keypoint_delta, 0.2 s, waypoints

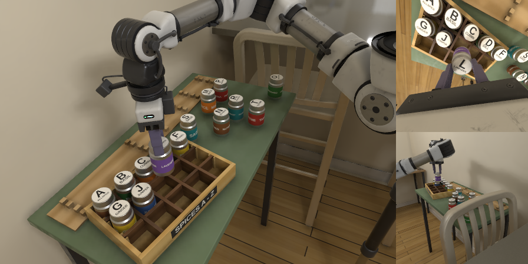R -111 404 481, 1 100 0, -10 0 99, 43. Base. Camera 585, -4 62 78, 100 7 0

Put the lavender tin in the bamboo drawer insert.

R494507496499500508501500491 B500500500
